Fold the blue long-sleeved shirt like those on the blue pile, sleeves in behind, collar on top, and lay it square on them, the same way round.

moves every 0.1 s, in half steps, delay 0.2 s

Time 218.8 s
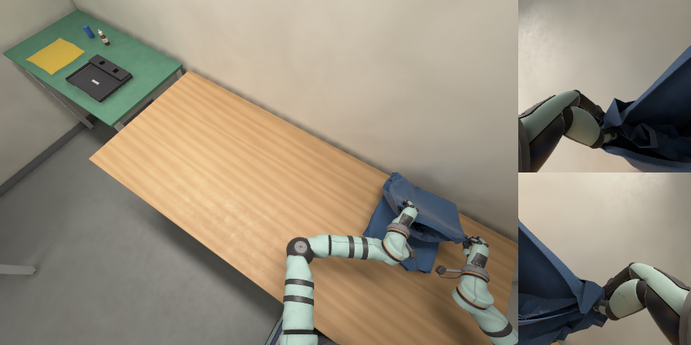C565 R681704280539568562537426557000t512530604i518539604m503541606e688697173 L635704309540568562464573443001t513471604i518458606m503458607e535699270

R488524480e503508494 L486526480498500502500
R488524482498500502500 L486524482498500504500
R488526482498500502500 L488524482
R488526484496500502500 L488526484496500502500e492510497
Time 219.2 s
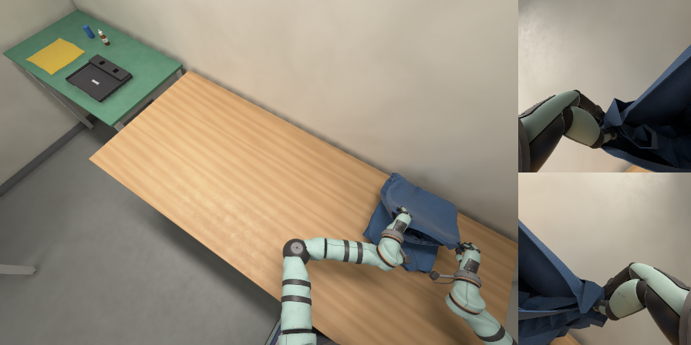C565 R678709277539569561537428558000t512530604i518539604m503541606e689701171 L633710306539569561463572442001t513471604i518458606m503458607e532703269

R488526484496500503500 L488528484496500502500e492508497
R488528484 L488528484498500502500
R490528485498500502500 L490528485498500502500
R490528485496500502500 L492528485498500502500
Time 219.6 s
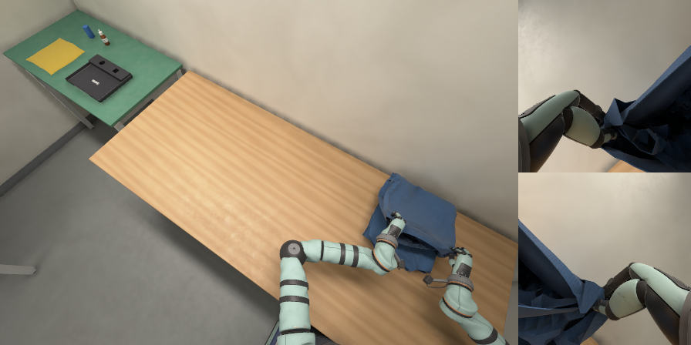C565 R676716274538571559538430560000t512530604i518539604m503541606e689704169 L630716303538571559462570440001t513472604i518458606m503458607e530706269

R490528487 L490528487496500502500
R492528487498500502500 L489526489496500502500
R491524489498500502500 L491524489498500502500
R493518491498500502500e500504500 L495518491
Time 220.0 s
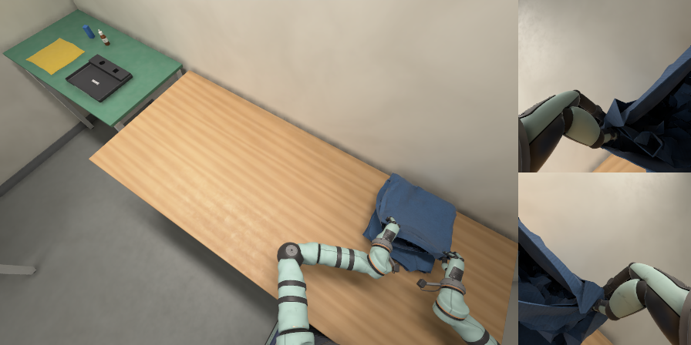C565 R674724271537573557539432562000t512530604i518539604m503541606e688709167 L628724300537573557461568438001t513472604i518458606m503458607e528710267

R495512493 L497512494e500502500
L497506496
hold
hold
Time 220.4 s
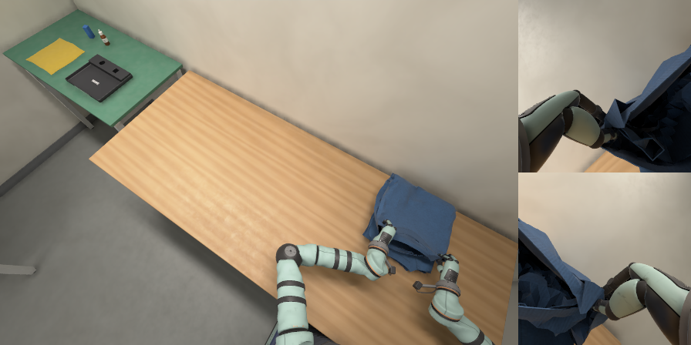C565 R673729269536574557540433562000t512530604i518539604m503541606e688710166 L627729298536574557460567438001t513472604i518458606m503458607e527712267

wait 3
R500498500
hold
R500496498
hold
